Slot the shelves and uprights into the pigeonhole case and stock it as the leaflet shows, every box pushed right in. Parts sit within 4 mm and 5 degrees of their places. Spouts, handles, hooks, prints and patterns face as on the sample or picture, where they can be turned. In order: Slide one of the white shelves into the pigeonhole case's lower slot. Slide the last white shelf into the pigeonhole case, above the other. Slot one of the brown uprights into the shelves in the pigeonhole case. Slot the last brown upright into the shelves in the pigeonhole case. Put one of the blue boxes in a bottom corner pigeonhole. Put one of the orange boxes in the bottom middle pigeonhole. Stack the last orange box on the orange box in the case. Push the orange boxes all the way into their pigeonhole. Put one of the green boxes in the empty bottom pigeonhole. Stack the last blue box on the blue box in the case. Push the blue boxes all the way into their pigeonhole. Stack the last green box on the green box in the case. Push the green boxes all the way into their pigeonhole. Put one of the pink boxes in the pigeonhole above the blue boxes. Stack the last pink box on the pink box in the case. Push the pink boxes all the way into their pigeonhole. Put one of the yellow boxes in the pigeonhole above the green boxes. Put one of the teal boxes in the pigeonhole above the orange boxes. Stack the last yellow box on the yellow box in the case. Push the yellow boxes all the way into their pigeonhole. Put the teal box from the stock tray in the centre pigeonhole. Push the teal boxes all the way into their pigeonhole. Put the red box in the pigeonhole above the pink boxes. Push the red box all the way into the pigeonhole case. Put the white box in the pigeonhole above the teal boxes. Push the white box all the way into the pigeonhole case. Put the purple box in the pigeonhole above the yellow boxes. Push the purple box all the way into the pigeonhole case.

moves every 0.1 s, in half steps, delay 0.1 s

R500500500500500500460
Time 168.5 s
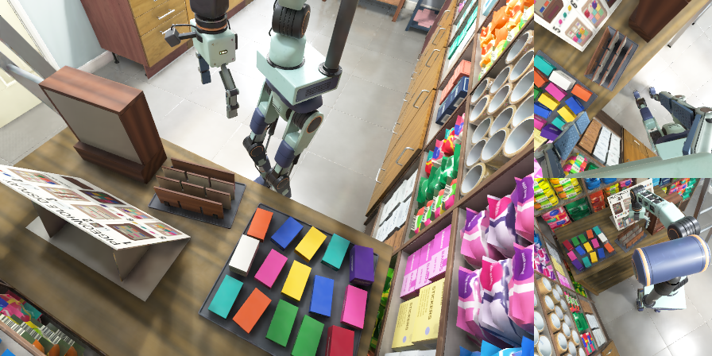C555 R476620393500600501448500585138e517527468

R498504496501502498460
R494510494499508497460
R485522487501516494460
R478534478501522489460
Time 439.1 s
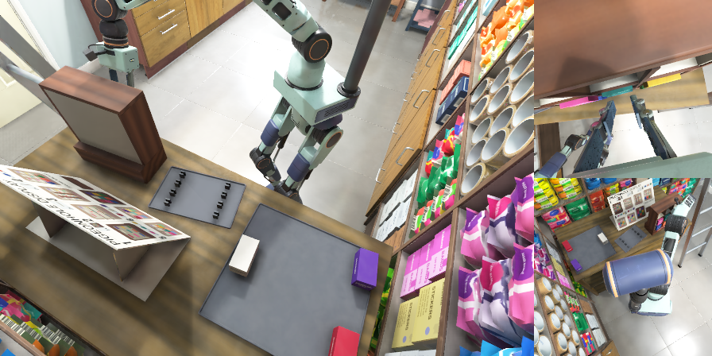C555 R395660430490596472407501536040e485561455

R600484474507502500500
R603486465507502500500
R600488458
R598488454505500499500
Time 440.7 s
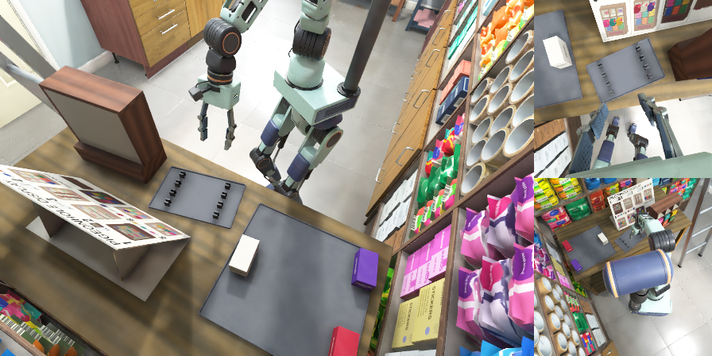C555 R474654389488597480408497539067e534536455

R582506429496500500500
R580506428496500500500
R581508427495500501500
R580510424495500501500
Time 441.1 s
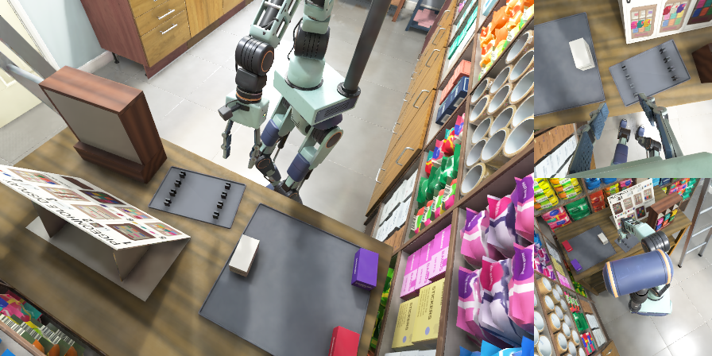C555 R492655373487597478408497539067e539537450

R578510425493500500500
R576510424493500500500
R576512424492498502500
R575514421492498502500
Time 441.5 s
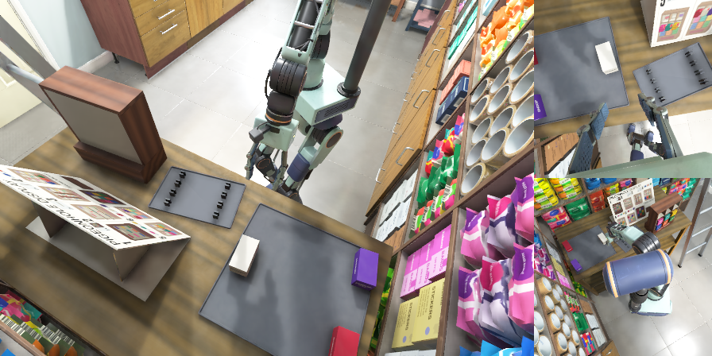C555 R509658356486596474408497540067e544540442

R572516422490500501500e540524454
R572516419489500503500
R571516421489498503500
R569518420489498503500
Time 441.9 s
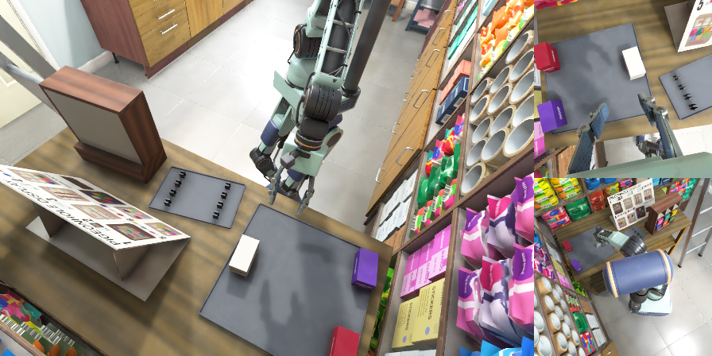C555 R525661339484593468408498540067e553545432

R567520416489498503500
R566520413486498504500
R565522415486498504500
R563522414486498504500
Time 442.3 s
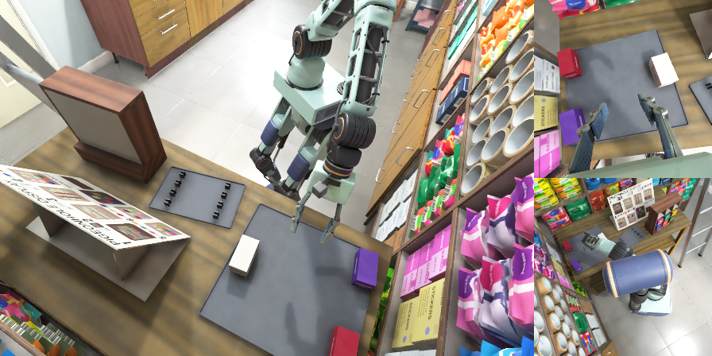C555 R540665320482590461408498539067e562554422

R560524415486498504500
R559526414485498503500
R555528412484498504500
R553530411484498504500
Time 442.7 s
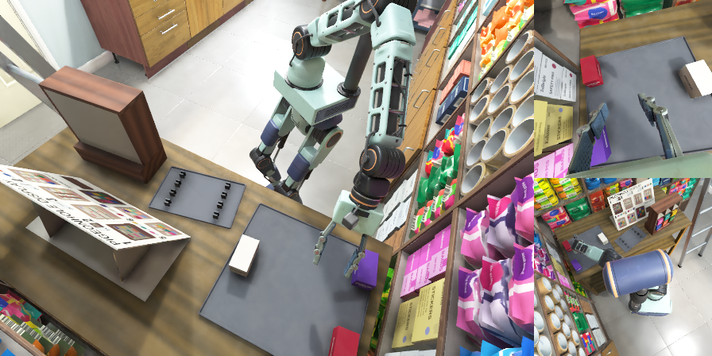C555 R553671302480586453407499538067e572567412

R549534410484496504500
R540534417484496504500
R527528437486498504500
R514520460489498503500
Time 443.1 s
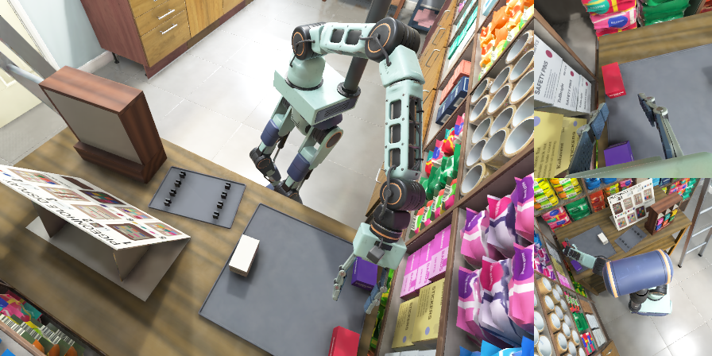C555 R564678283478579443407500536067e579585403

R502508480
hold
R498498499
hold
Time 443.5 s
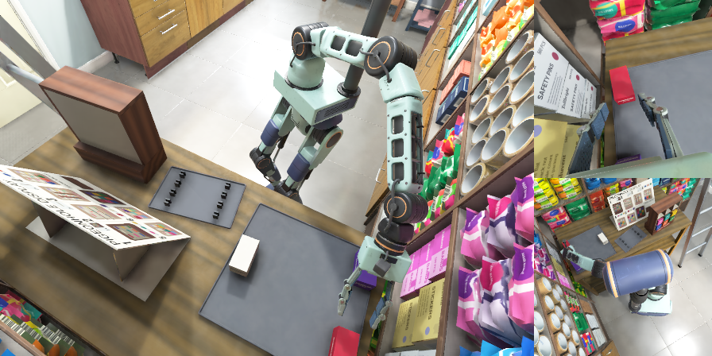C555 R566681277477577440406500535067e580591400

hold
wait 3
R493514492
R488528481
R485540470
